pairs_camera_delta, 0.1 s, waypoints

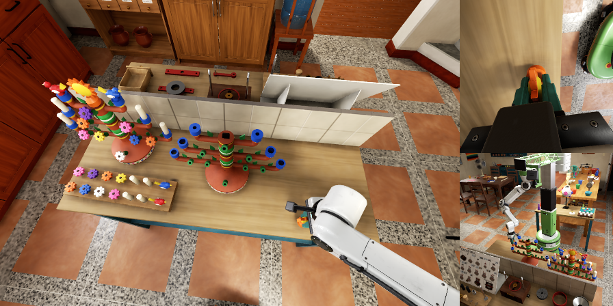R 251 220 628, 0 45 89, -2 89 -45, 20. Base. Head 20 63. Camera 720, 0 -45 -89

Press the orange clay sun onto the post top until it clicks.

position x=-20 y=-20 z=-18 rotation rx=+0.0 ry=-5.4 rz=-10.0 grip=-10 | head pan=+0.4 tilt=-0.5
